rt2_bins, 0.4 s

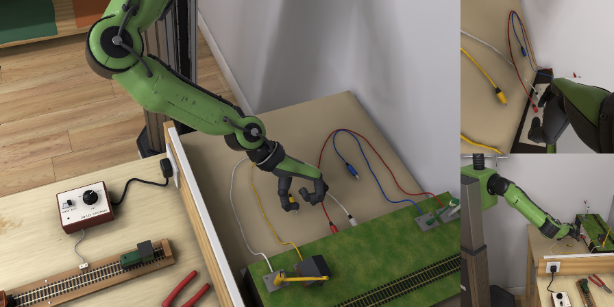R 452 -507 75, 45 -54 -71, 81 58 7, 13, tips 17 27 106, 17 67 108, 6 43 74, -10 41 66. Base. Camera 375 -931 841, -13 54 -83, 94 34 7

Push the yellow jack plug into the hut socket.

0 119 144 117 119 133 138 219 128 128 128 128 128 128 128 128 128 128 128 128 128 128 128
